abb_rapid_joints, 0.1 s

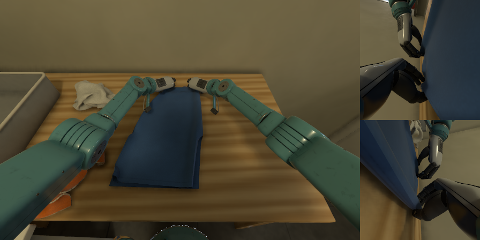R joints 64 7 -54 36 93 -18 -92, 745 -73 18, 67 1 -75, 34 89 31, 16, tips 11 28 124, 21 60 126, 4 59 125. L joints 62 -1 -27 30 71 -27 -98, 748 61 19, 66 -1 -75, -32 90 -29, 27, tips 11 -20 124, 21 -62 126, 4 -63 125. Torso joints 261. Base. Head 0 53. Camera 160 0 528, 61 0 -79, 0 -100 0
T_ROB_R: MoveAbsJ [64.1,7.3,-53.6,36.1,92.7,-18.0,-91.7], vmax, fine, tool0;
T_ROB_R: g_MoveTo 16.5;
T_ROB_R: Set_thumb [11.3,27.6,124.2];
T_ROB_R: Set_index [20.8,59.6,125.6];
T_ROB_R: Set_middle [4.4,58.6,125.5];
T_ROB_L: MoveAbsJ [62.0,-1.3,-26.8,30.4,71.0,-27.0,-98.4], vmax, fine, tool0;
T_ROB_L: g_MoveTo 27.5;
T_ROB_L: Set_thumb [10.6,-20.0,124.3];
T_ROB_L: Set_index [20.8,-62.4,125.9];
T_ROB_L: Set_middle [3.8,-62.6,125.4];
Set_torso [261.1];
Set_base [0.0,0.0,0.0];
Set_head [-0.1,52.6];

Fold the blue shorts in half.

T_ROB_R: MoveAbsJ [63.6,6.1,-51.2,34.4,95.3,-18.4,-96.2], vmax, fine, tool0;
T_ROB_R: g_MoveTo 6.5;
T_ROB_R: Set_thumb [15.3,33.6,124.2];
T_ROB_R: Set_index [20.8,53.6,125.6];
T_ROB_R: Set_middle [4.4,53.6,125.5];
T_ROB_L: MoveAbsJ [62.6,-2.4,-25.0,27.5,74.2,-26.6,-103.2], vmax, fine, tool0;
T_ROB_L: g_MoveTo 16.0;
T_ROB_L: Set_thumb [14.6,-27.0,124.3];
T_ROB_L: Set_index [20.8,-55.4,124.9];
T_ROB_L: Set_middle [3.8,-57.6,125.4];
